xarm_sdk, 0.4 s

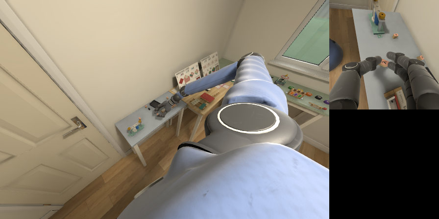R 646 -471 95, 38 58 -72, 92 -34 21, 13, tips 0 -18 176, 15 15 177, -15 20 178. Base. Head -43 49. Camera 111 -64 934, 48 -45 -76, -68 -73 0
arm.set_servo_cartesian([646.4, -471.2, 95.4, 163.8, -41.5, 80.8])
arm.set_gripper_position(71)
arm.move_thumb(0.0, -17.9, 175.8)
arm.move_index(15.2, 15.2, 177.1)
arm.move_middle(-15.2, 19.6, 178.1)
base.move(0.0, 0.0, 0.0)
head.move(-43.2, 48.8)

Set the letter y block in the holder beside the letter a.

arm.set_servo_cartesian([651.9, -550.8, 94.4, 165.2, -41.6, 97.6])
arm.set_gripper_position(0)
arm.move_thumb(0.0, -15.0, 174.5)
arm.move_index(15.2, 16.0, 177.0)
arm.move_middle(-15.2, 15.4, 177.1)
head.move(-43.1, 48.8)
